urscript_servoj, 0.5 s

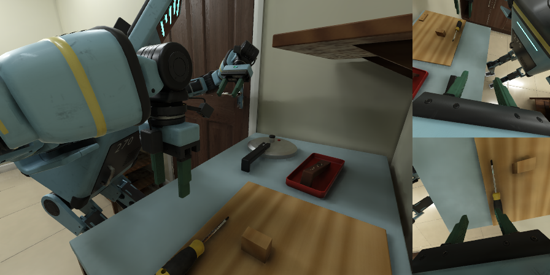R joints 141 65 -87 128 -72 103 1, 391 -288 150, -2 -4 -100, 90 -45 0, 60. L joints 133 47 -72 96 140 -91 -56, 448 145 273, -33 -62 -71, -88 47 0, 58. Torso joints 308. Base. Camera 529 -571 349, -22 92 -33, 98 22 -3
servoj([2.4595, 1.1267, -1.5151, 2.2294, -1.2600, 1.7965, 0.0251]) # right
rq_move(116) # right
servoj([2.3197, 0.8239, -1.2574, 1.6799, 2.4440, -1.5927, -0.9819]) # left
rq_move(121) # left
set_torso([0.308])
set_base([0.000, 0.000, 0.0000])

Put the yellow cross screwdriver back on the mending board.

halt
